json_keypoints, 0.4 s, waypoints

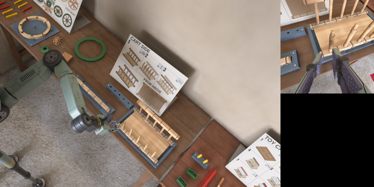R 544 -480 90, 60 -34 -73, -49 -87 0, 23. Base. Camera 128 -698 1213, 50 17 -85, 56 -81 17
{"arm": {"points": [472.2, -439.5, 176.7, 554.5, -461.4, 89.5, 533.5, -498.8, 89.6]}, "base": [0.0, 0.0, 0.000]}

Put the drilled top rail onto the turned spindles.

{"arm": {"points": [535.9, -303.4, 196.2, 606.4, -356.2, 108.5, 551.1, -390.2, 108.6]}}
